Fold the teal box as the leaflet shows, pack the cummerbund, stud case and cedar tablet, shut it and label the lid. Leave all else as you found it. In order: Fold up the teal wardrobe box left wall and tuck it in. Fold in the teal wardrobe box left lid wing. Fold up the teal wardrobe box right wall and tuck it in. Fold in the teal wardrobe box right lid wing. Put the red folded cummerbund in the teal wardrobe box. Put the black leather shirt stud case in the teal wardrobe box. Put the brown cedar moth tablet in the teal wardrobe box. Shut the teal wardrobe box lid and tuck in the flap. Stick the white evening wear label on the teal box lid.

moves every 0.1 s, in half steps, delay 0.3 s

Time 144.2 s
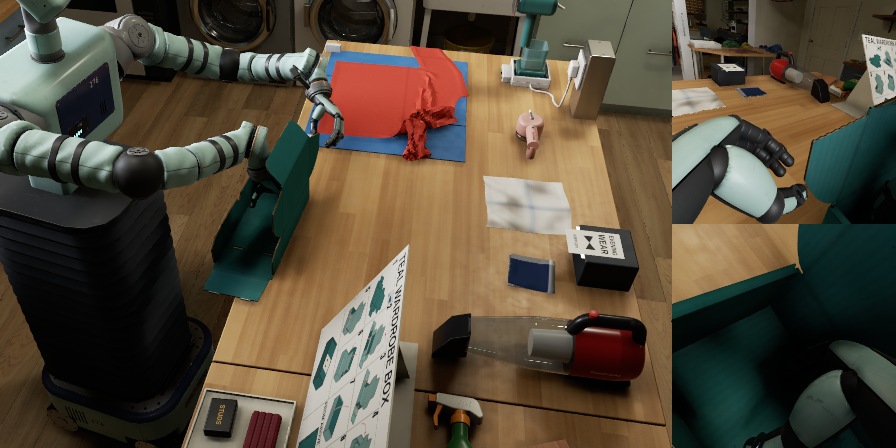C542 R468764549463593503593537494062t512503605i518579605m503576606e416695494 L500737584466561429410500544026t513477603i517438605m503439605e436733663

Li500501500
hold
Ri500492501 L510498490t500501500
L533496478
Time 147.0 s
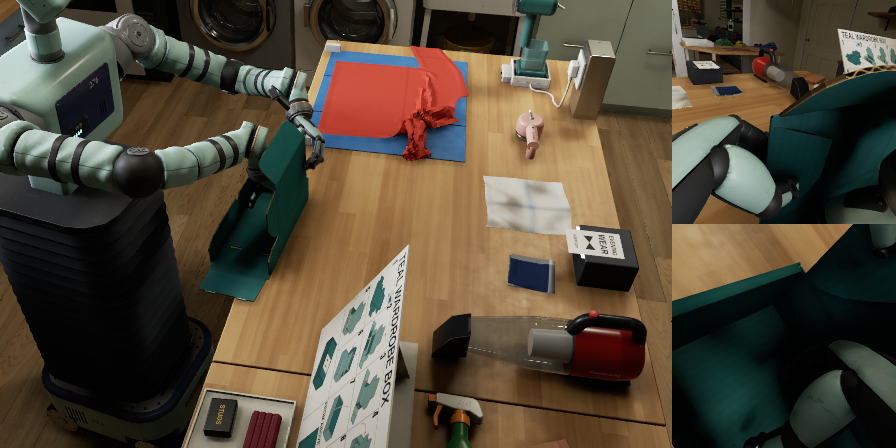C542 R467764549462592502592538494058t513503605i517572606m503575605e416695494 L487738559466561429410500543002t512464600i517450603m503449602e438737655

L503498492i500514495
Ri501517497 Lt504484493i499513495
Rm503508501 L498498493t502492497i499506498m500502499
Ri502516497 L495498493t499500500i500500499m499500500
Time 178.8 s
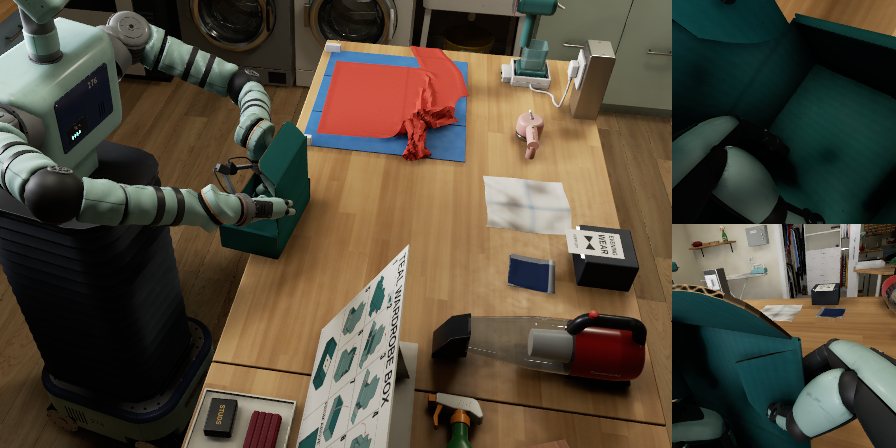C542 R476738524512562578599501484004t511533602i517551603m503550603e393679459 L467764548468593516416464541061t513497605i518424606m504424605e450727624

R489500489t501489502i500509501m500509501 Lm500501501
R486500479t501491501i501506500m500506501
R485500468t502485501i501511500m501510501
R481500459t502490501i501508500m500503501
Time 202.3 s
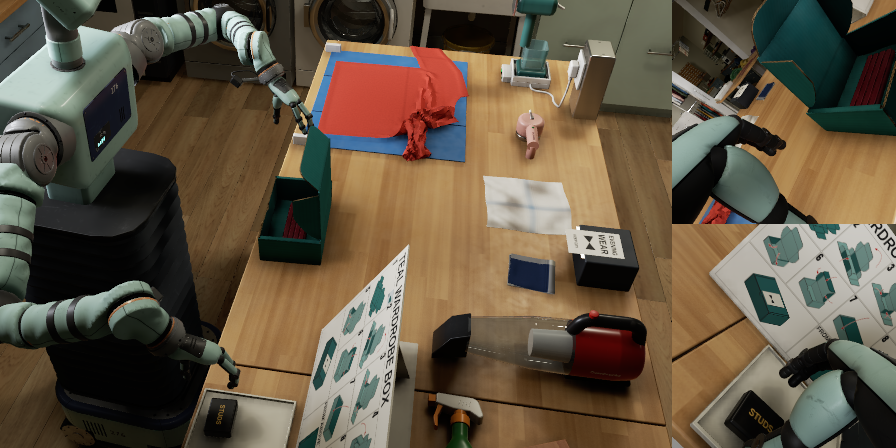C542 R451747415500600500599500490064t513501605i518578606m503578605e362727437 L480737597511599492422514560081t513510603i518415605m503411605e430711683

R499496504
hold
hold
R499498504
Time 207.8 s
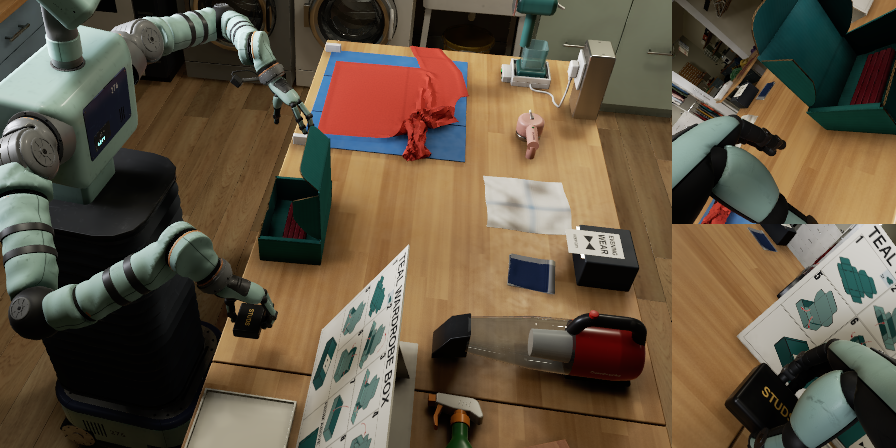C542 R468743455500600499599500488043t512509604i518564605m503564605e381729441 L480737598511599492422514560081t513510603i518415605m503411605e429711683

R507498600e552506528
R497496597e547504527
R483496596e540504527
R473496596e537504527
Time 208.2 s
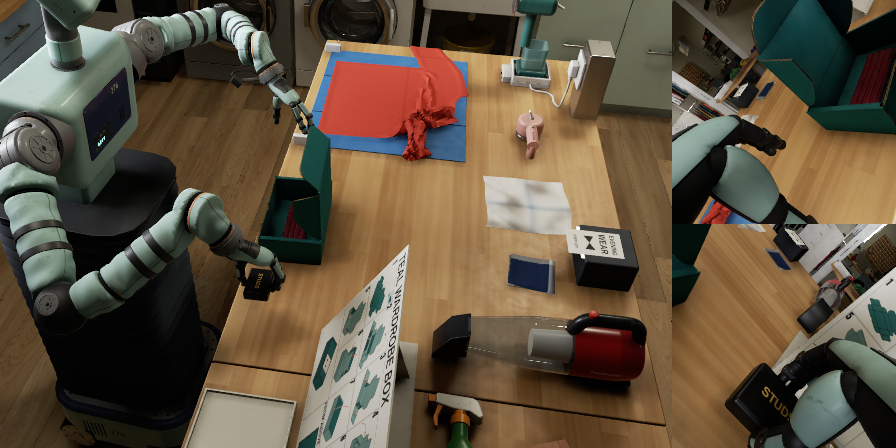C542 R471743477500600499599500488043t512509604i518564605m503564605e391730446 L480737598511599492422514560081t513510603i518415605m503411605e429711683

R470496593e540500529
R481498595t503524496i499486497e551500538
R494498597e561498551
R503498599e562496560
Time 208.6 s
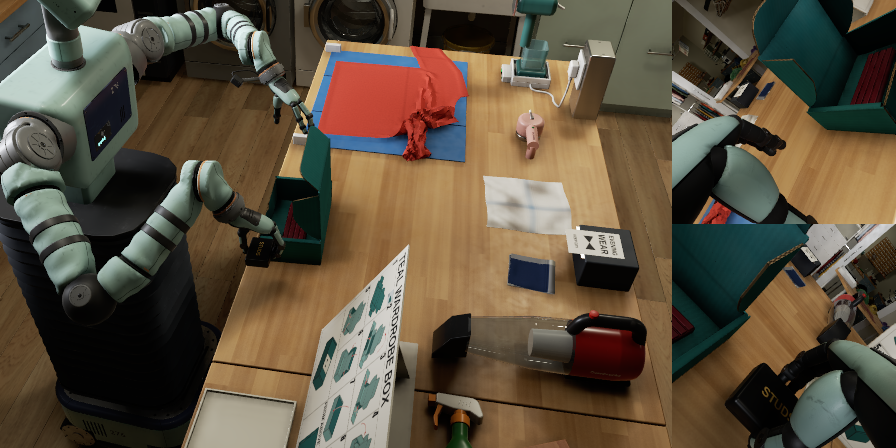C542 R468743499501600499599499489043t512509604i518564605m503564605e400731452 L480737598511599492422514560081t513510603i518415605m503411605e429711683

R506500599e559496567
R510500597e555496572
R513498597e552494577
R517500595e546494580
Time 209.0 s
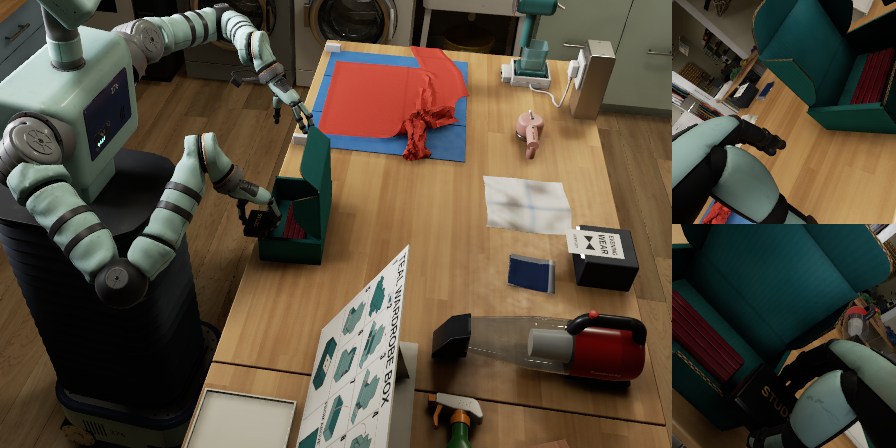C542 R467743521500600499599500489043t513509604i518564605m503563605e414730465 L480737598511599492422514560081t513510603i518415605m503411605e429711683

R525502588e538496578
R549512564e525498565
R567526535
R557548512
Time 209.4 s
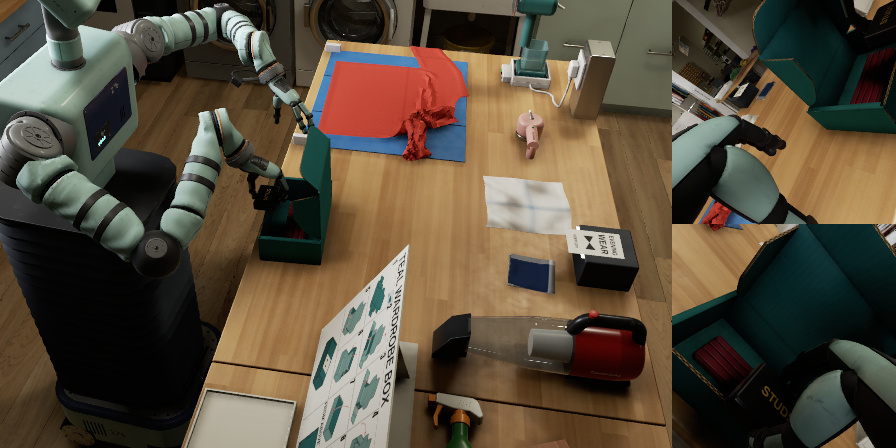C542 R471744543500600499599500489042t513509604i518564605m503563605e425728483 L480737598511599492422514560081t513510603i518415605m503411605e429711683

R535562497
R519560492t500524496
R508550493t500518498i499489498m501494499
R501528496t500506500i500496500m500498500
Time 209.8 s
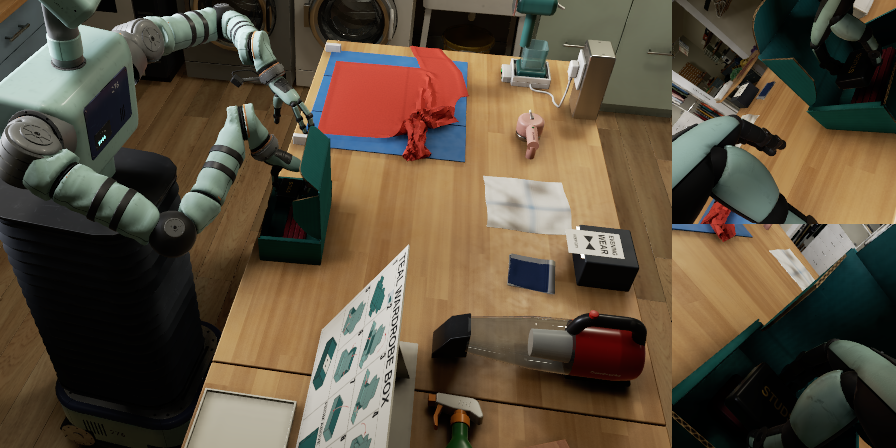C542 R484753550500600499599500488042t513509604i518564605m503563605e426730490 L480737598511599491422514560081t513510603i518415605m503411605e429711683

Rt501500500i500501500m500501500
R498498496t501499500i500501500
Rt501499500i500502500m500502500
Rt500498500i500502500m500502500
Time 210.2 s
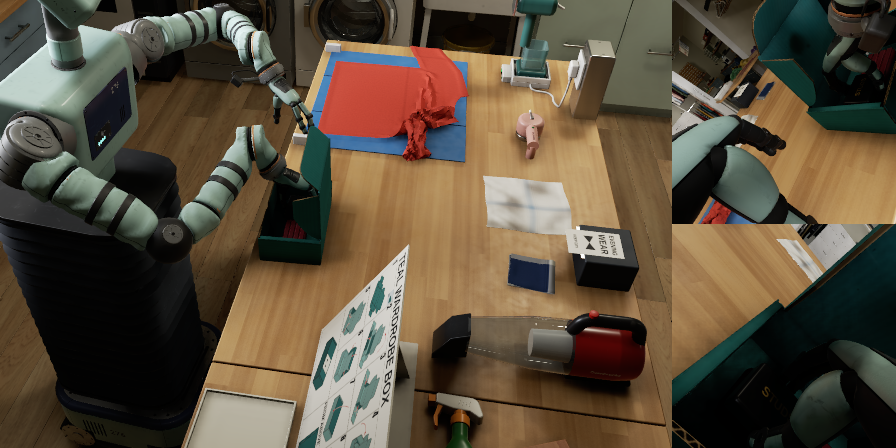C542 R486762550500600500599500489044t513508604i518564605m504564606e424733490 L480737598511599491422514560081t513510603i518415605m503411605e429711683

Rt500495500i500507500m500507500
Rt500491500i500511500m500512500
Rt500495500
Rt499499500
hold
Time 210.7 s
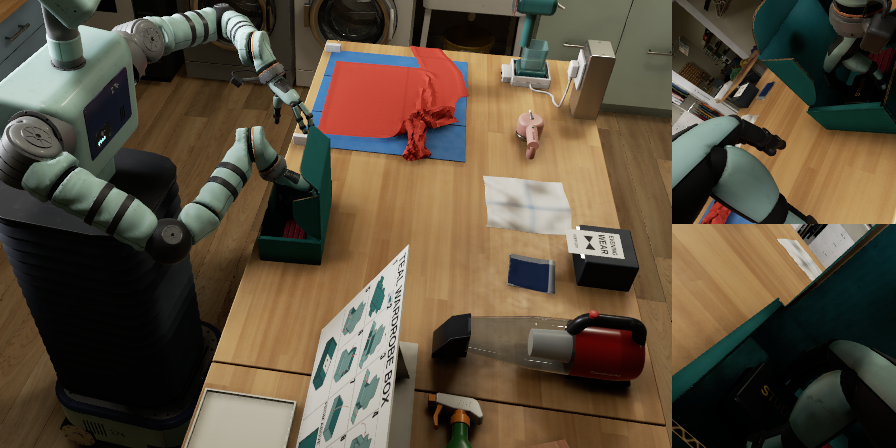C542 R486762550500600500599500489054t513503604i518570605m503570606e424733489 L480737598511599491422514560081t513510603i518415605m503411605e429711683

hold
Rt500501500
hold
R498496496 L495496496
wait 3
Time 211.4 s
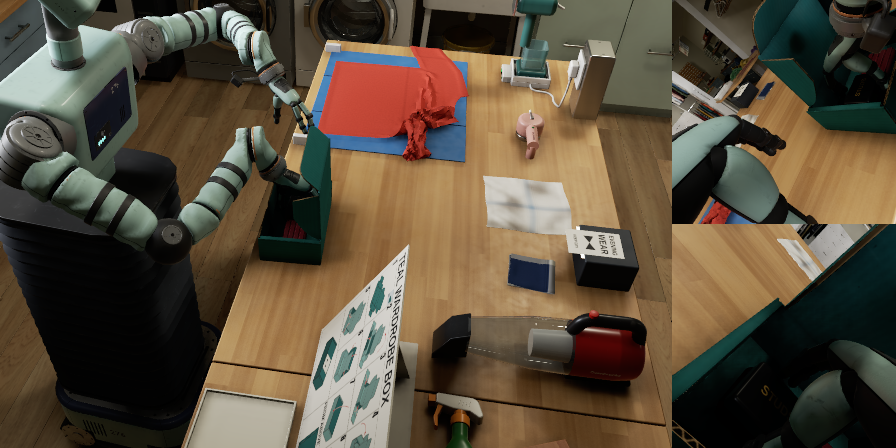C542 R486762550500600500599500489064t513501605i518577605m503578605e424733489 L480737598511599491422514560081t513510603i518415605m503411605e429711683

R486452499
R472410493
R452412477e507476475
R434434458
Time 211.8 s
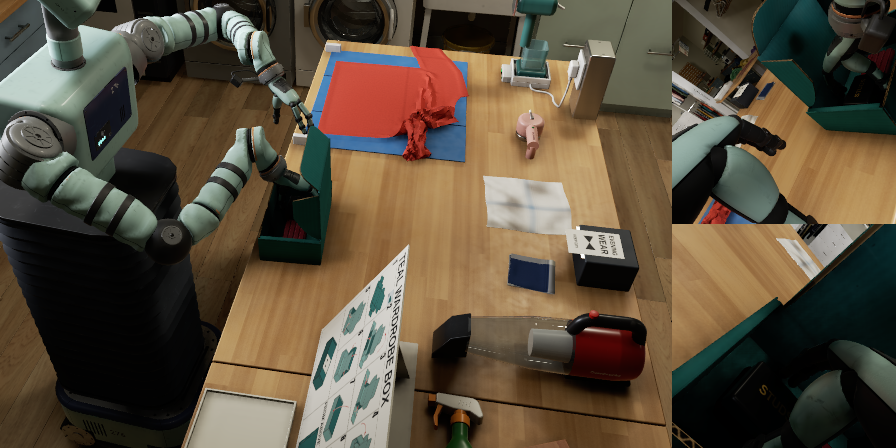C542 R485758549500600500599500489064t513501605i518577605m503578605e424732489 L480737598511599491422514560081t513510603i518415605m503411605e429711683

R431458433
R437476412
R446488401
R457492397e442504416
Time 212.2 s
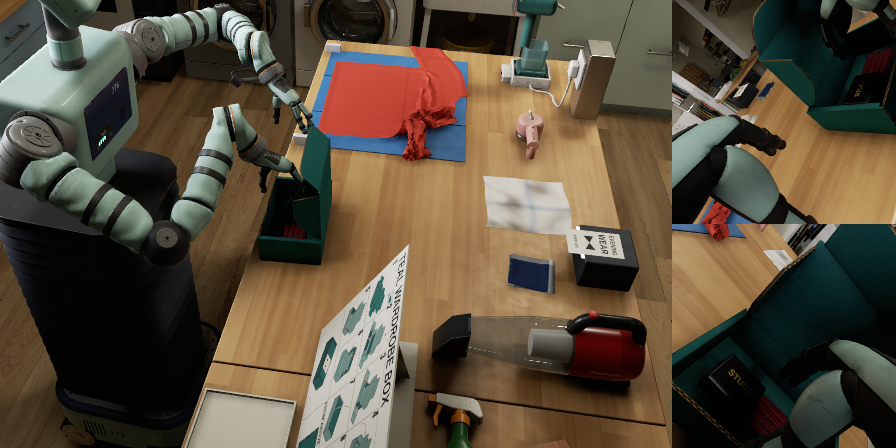C542 R472743541501600500599499489064t513501605i518577605m503578605e423729479 L480737598511599491422514560081t513510603i518415605m503411605e429711683

R469494394e433510424
R479498391e428510430
R488498389e426508439
R494498388e427506447
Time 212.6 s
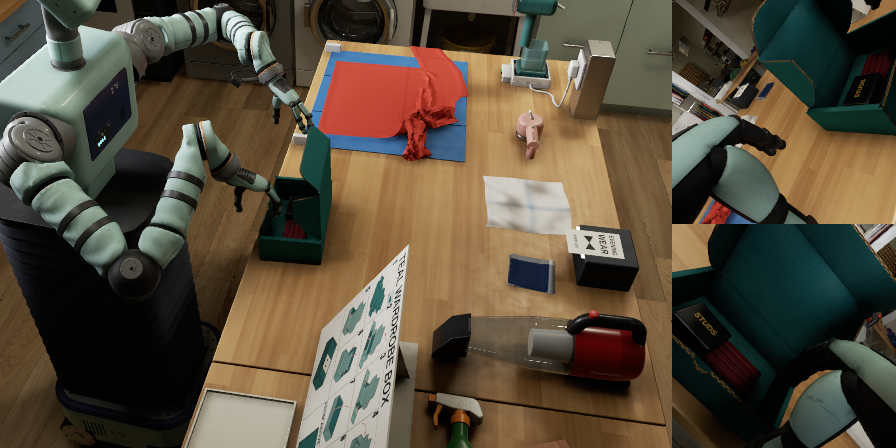C542 R463742518501600500599499489064t513501605i518577605m503578605e410730460 L480737598511599491422514560081t513510603i518415605m503411605e429711683

R496498389e428502456
R494498391e431500461
R494498391e435500469
R494498391e440500476
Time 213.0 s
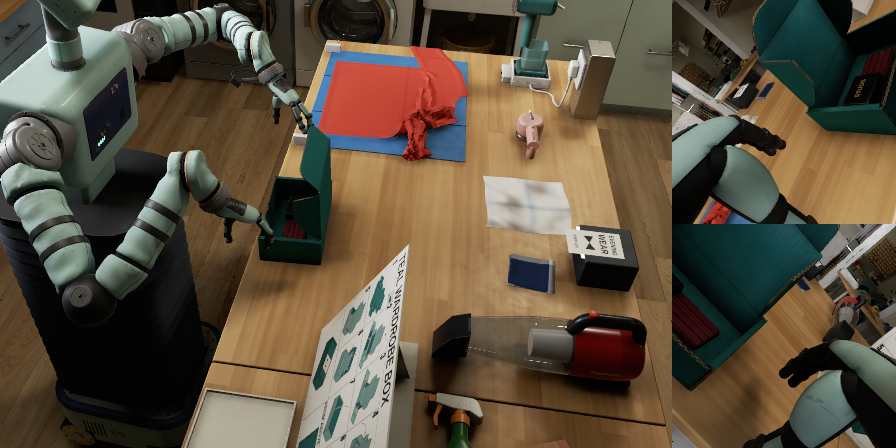C542 R462742494500600500599500489064t513501605i518577605m503578605e393732448 L480737597511599491422514560081t513510603i518415605m503411605e429711683

R492496391e445498479
R488498393e450498483
R488500393e456498488
R486500392497502500500e462498490
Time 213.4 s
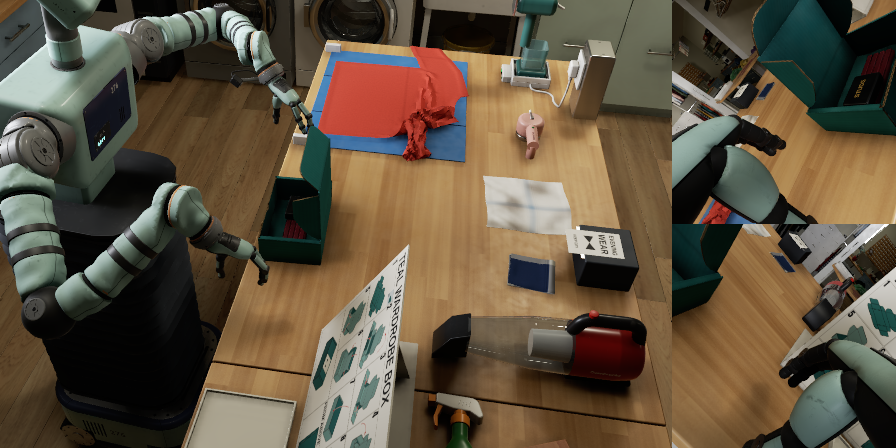C542 R461741469500600500599500489064t513501605i518577605m503578605e378731442 L480737597511599491422514560081t513510603i518415605m503411605e429711683

R483502392497504500500e469498494
R484504395500504500500e475498496
R484504395500506500500e482498496
R481506395497506500500e490498497
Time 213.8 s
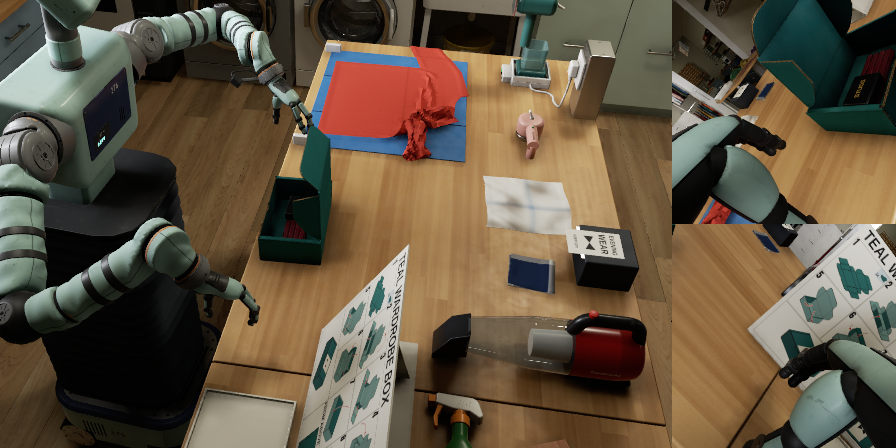C542 R458742445500600500599500488064t513501605i518577605m503578605e369731439 L480737597511599491422514560081t513510603i518415605m503411605e429711683

R481508395497506500500e494496498
R481508395497506500500e502492497
R478508396497506500500e508492496
R478508396500508500500
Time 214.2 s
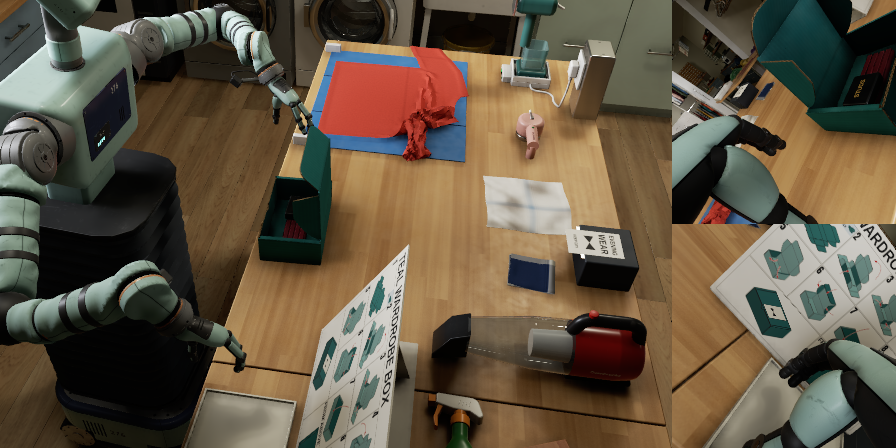C542 R454744421500600500599500484064t513501605i518577605m503578605e366730438 L480737597511599492422514560081t513510603i518415605m503411605e429711683

R477510397500508500500
R478510406497508500500
R485504445 L499498502
R494498485
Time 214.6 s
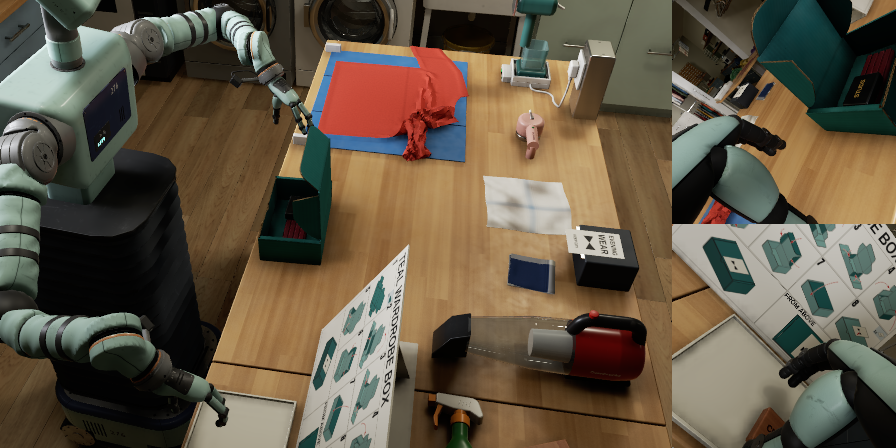C542 R449747397500600501598500479064t513501605i518577605m503578605e368727437 L480737597511599492422514560081t513510603i518415605m503411605e429711683

hold
hold
hold
hold
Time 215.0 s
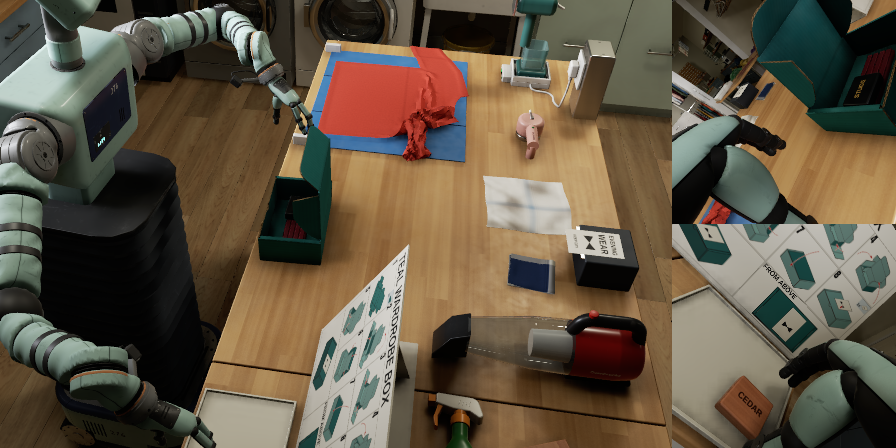C542 R447748389500600500597500477064t513501605i518577605m503578605e370725437 L480737597511599492422514560081t513510603i518415605m503411605e429711683

R500496503
R502496504 L499498504
hold
hold
hold
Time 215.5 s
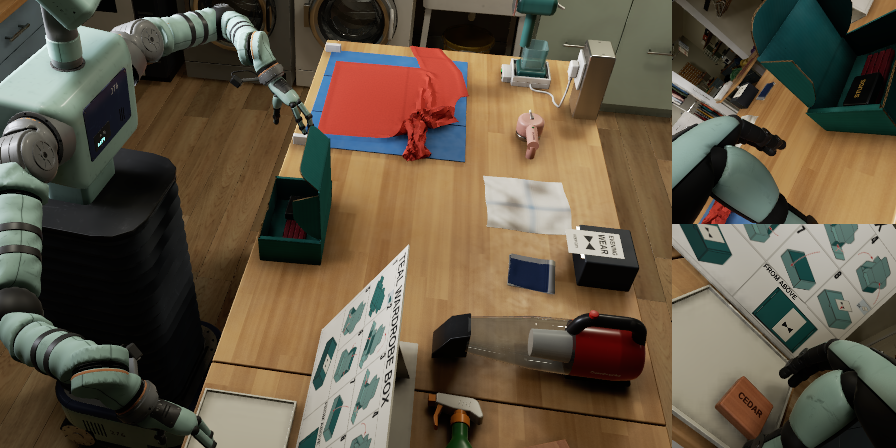C542 R447748389500600500597500477064t513501605i518577605m503578605e370725437 L480737597511599492422514560081t513510603i518415605m503411605e429711683

R514524496
R526552490500502500500
R521556493
R508548499
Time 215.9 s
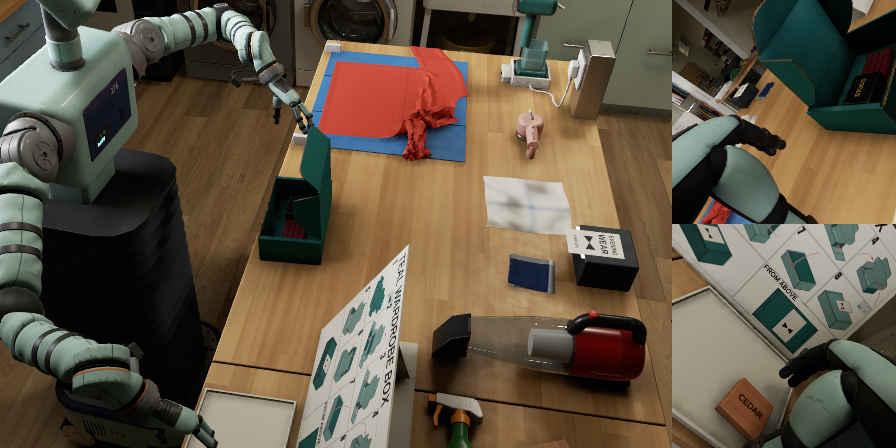C542 R448748389500600500597500477064t513501605i518577605m503578605e372725437 L480737598511599492422514560081t513510603i518415605m503411605e429711683

R500542500
R496536502
R498520503
hold
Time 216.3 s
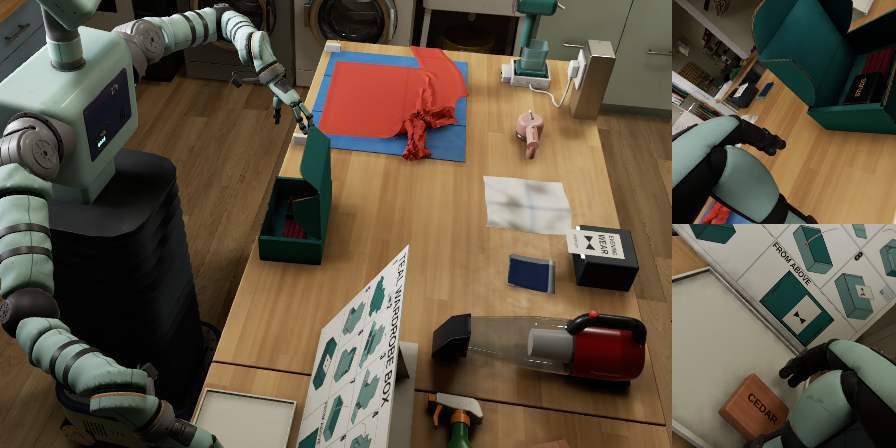C542 R452761388500600500597500476064t513501605i518577605m503578605e375729439 L480737598511599492422514560081t513510603i518415605m503411605e429711683

hold
Rt500503500i500498500m500497500
Rt500505500i500495500m500495500
Rm500495500
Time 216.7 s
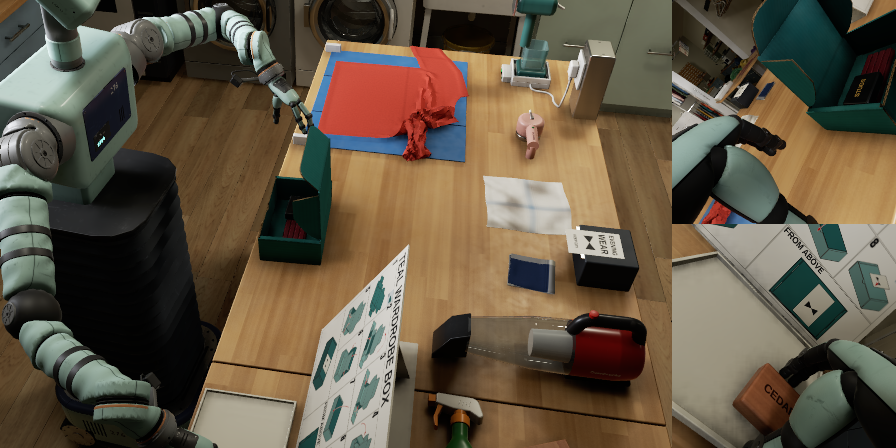C542 R451765388500600500597500476065t512500604i518577605m503578605e375730440 L480737598511599492422514560081t513510603i518415605m503411605e429711683

Rt501506500i500495500m500495500
Rt501506500i500495500m500495500
Rt500506500i500495500m500495500
Rt500506500i500495500m500495500
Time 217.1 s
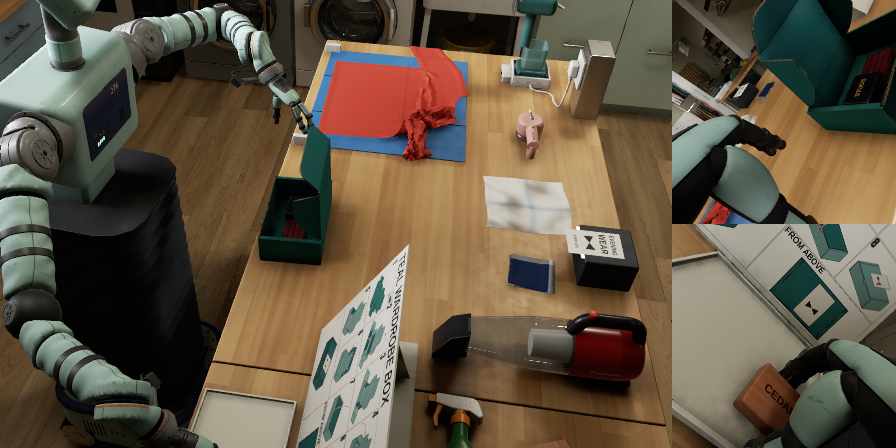C542 R451765388500600500597500476057t512502604i518572605m504572605e375730440 L480737598511599492422514560081t513510603i518415605m503411605e429711683

Rt500506500i500495500m500495500
Rt500505500i500495500m500495500
Ri500498499m500499499
Rt501513499i500494499m500497499
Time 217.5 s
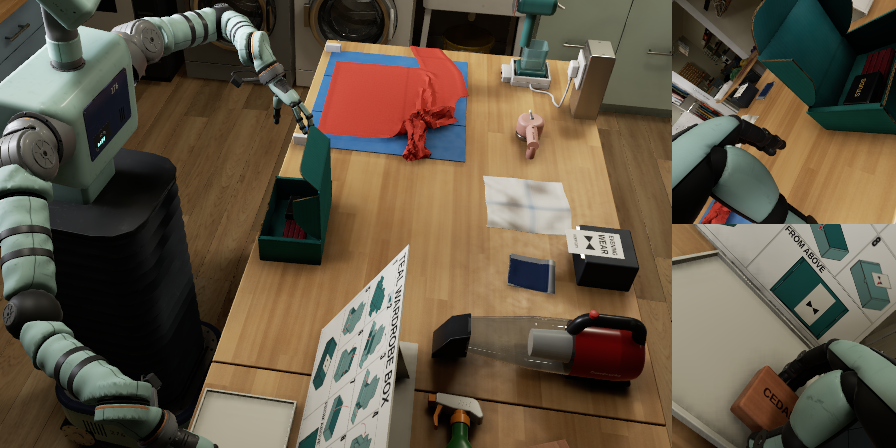C542 R452765388500600500597500476046t513508604i518566605m504566606e375730440 L480737598511599492422514560081t513510603i518415605m503411605e429711683

Rt501521497i500489498m500494498
R499492502t502523496i500486498m500492498
R499474502t501523496i499485497m500491498
R499452502
R500438503
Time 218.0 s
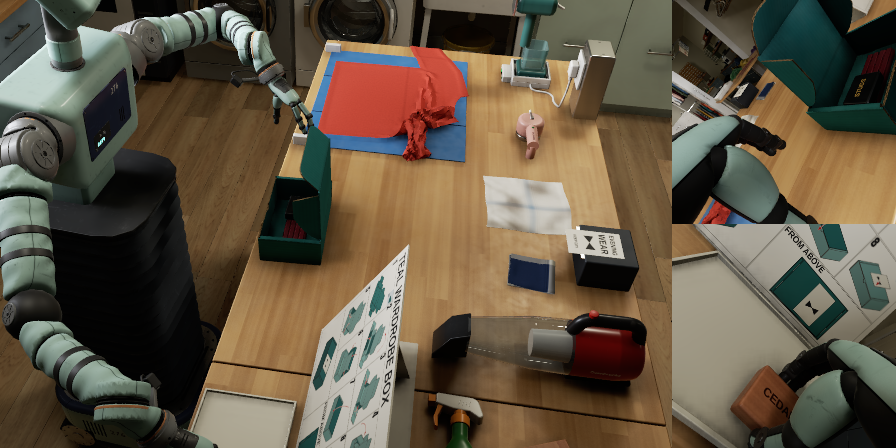C542 R451765388500600500597500476043t513510604i518566605m504566605e375730440 L480737598511599492422514560081t513510603i518415605m503411605e429711683

R505430507
R514428511
R519432515
R513458510
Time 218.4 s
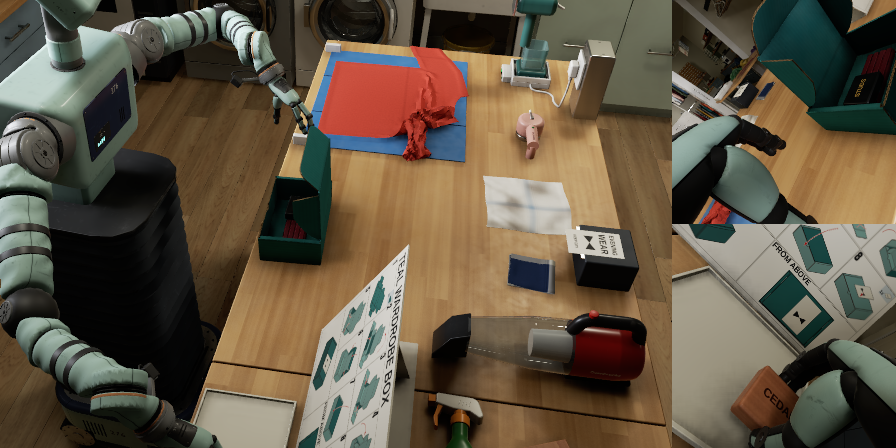C542 R452755388500600500597500476043t512510604i517565605m503565605e375725438 L480737598511599492422514560081t513510603i518415605m503411605e429711683

hold
hold
hold
hold
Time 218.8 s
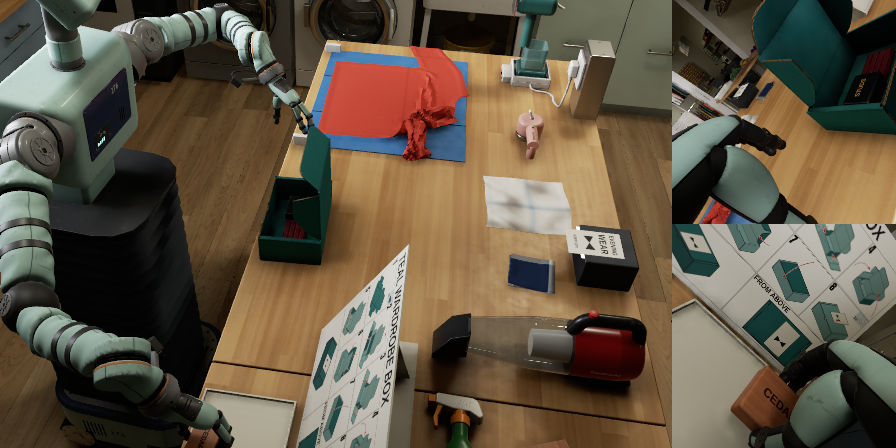C542 R455744390500600500597500476043t512510604i517565605m503565605e378721437 L480737598511599492422514560081t513510603i518415605m503411605e429711683

R513494541500492500500 L511490499498496516500t500499500i500498499m500502500
R529492582500486500500 L525482494496494530500
R532492594500484500500e504528514 L531478494495492535500m500501500
R528494596500486500500 L529478495495490535500
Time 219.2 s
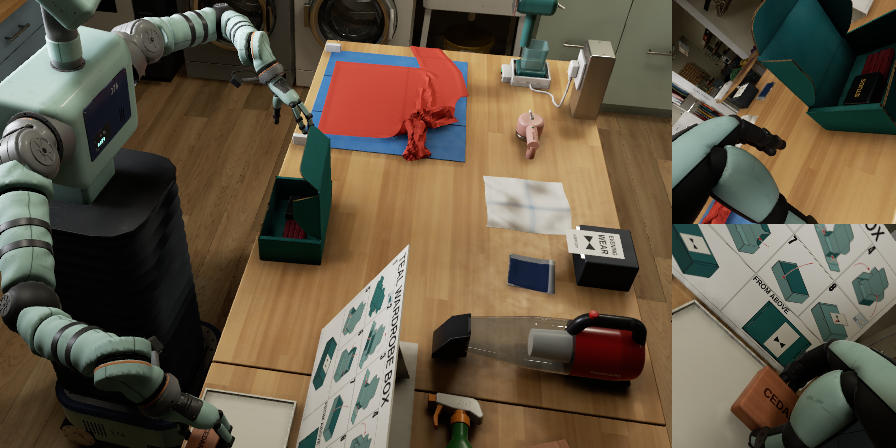C542 R456744391500600500597500477043t512510604i517565605m503565605e378722437 L480737597509599492421513560081t513510603i518415605m503411605e431710682

R523494597500492500500 L527478495495490535500
R514494598501496498500 L525480494495490535500
R510496600 L525482494494488533500
R510496600 L523482493494486533500
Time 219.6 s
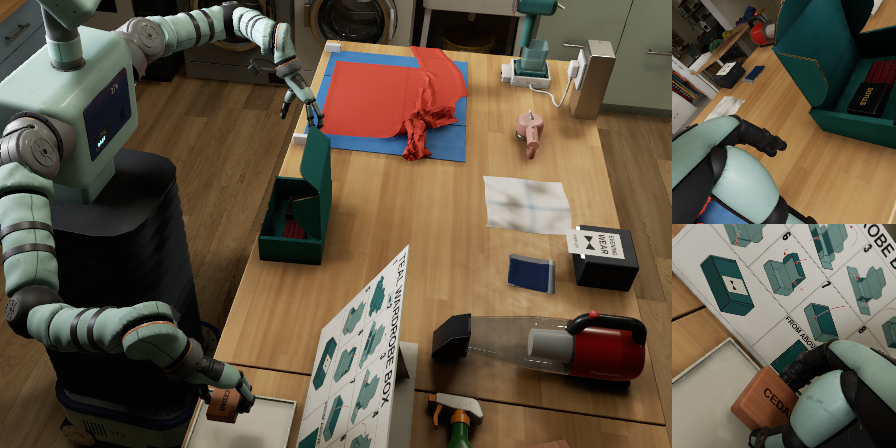C542 R463743412500600499599500487043t512510604i517565605m503565605e377728440 L486733596483598488417492555081t513509603i518416606m503412605e440706676

R511496598502498501500e513516513 L523484493492486532500
R511496598e522516515 L525486491491484531500i500496499
R510496600e523512513 L523488493491482531500m500499500
R509496599e524508514 L521488493490480528500i500496499
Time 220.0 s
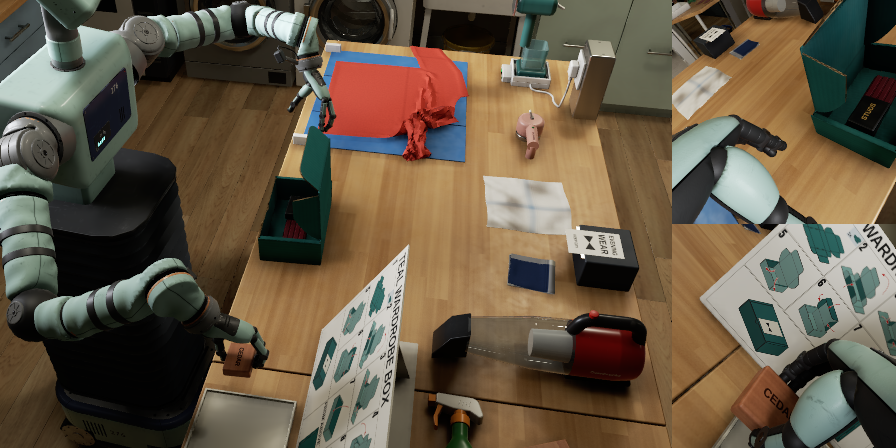C542 R466743433501600499599499488043t512510604i517565605m503565605e378731441 L491729594458589481417471547081t513509603i518416606m503412605e447703669

R510494597e530506516 L519488495492480527500
R509496599e536506519 L518490494492478527500
R509496599e541508522 L517492491489476527500
R509496599 L517490491489478527500
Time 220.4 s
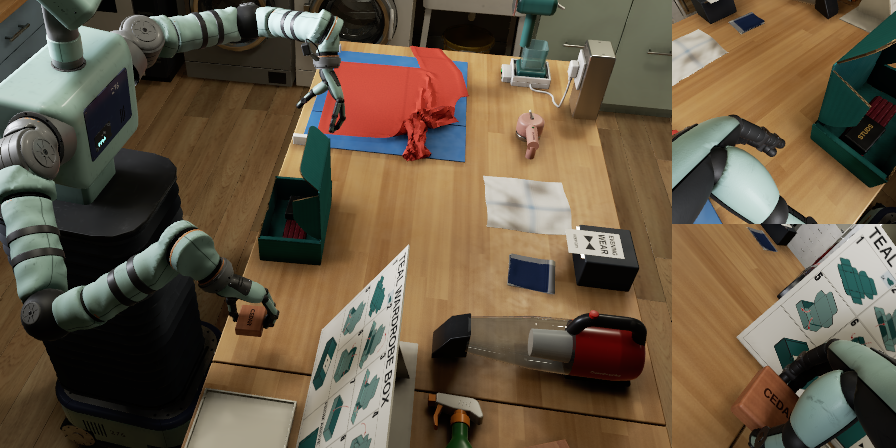C542 R469743455500600499599500488043t512510604i517565605m503565605e383733444 L496727591442575468420455539081t513509603i518412605m503411605e451701664

R507496597 L516492492492478527500
R501496595 L515492491490476525500
R484496594e538508530 L512490492490474525500
R470498593 L512492492493474525500
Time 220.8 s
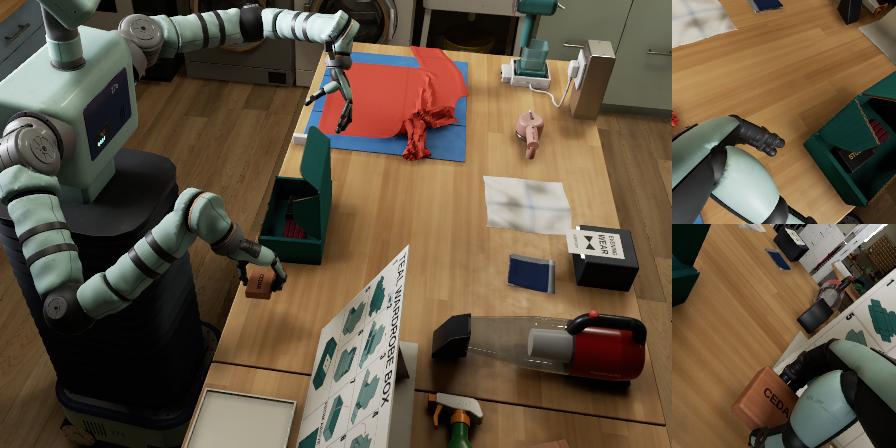C542 R471743477500600499599500488043t512510604i517565605m503565605e392734449 L500725589434559453426440529081t513509603i518412605m503411605e453701660

R472498593 L510492490491476524500
R480496593 L510492490491474524500
R491498595 L510494490491474524500
R503500597e555502559 L509494492491474524500
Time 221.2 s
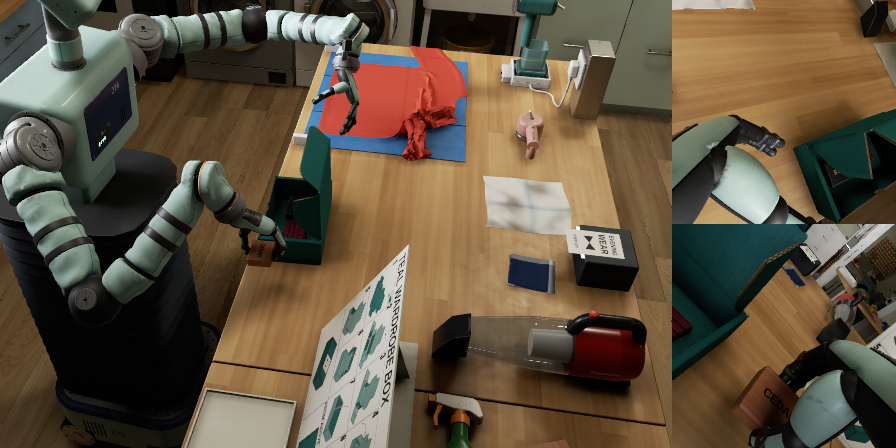C542 R468743498500600499599500489043t512510604i517565605m503565605e400735456 L504723586435542437434427520081t513509603i518412605m503411605e454701658

R514502595e555504569 L507496491491472524500
R529504586e549500570 L506496489493472522500
R551516561e537502560 L503496490494472523500
R566528532 L503496490493472522500
